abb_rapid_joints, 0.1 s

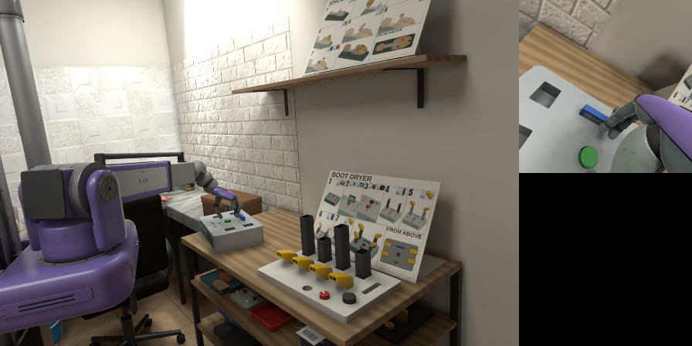R joints -61 82 181 -35 -70 76, 476 582 106, -2 1 -100, 99 -10 -2, 48, tips 15 16 122, 24 78 123, 6 81 123, -8 32 78, -18 32 70. Torso joints 697. Camera 237 -778 529, 27 94 -19, 95 -29 -9
MoveAbsJ [-61.0,82.4,181.4,-34.7,-69.9,75.6], vmax, fine, tool0;
g_MoveTo 48.5;
Set_thumb [15.1,16.1,121.8];
Set_index [24.2,78.2,122.8];
Set_middle [5.8,81.0,122.9];
Set_ring [-8.3,31.6,78.2];
Set_little [-17.9,32.4,70.1];
Set_torso [697.5];

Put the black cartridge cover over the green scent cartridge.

MoveAbsJ [-58.3,84.1,159.5,-34.2,-70.3,73.8], vmax, fine, tool0;
g_MoveTo 47.7;
Set_thumb [15.0,15.6,122.1];
Set_index [24.2,78.3,122.8];
Set_middle [5.9,78.9,123.0];
Set_ring [-8.3,31.5,77.7];
Set_little [-17.6,32.8,70.7];
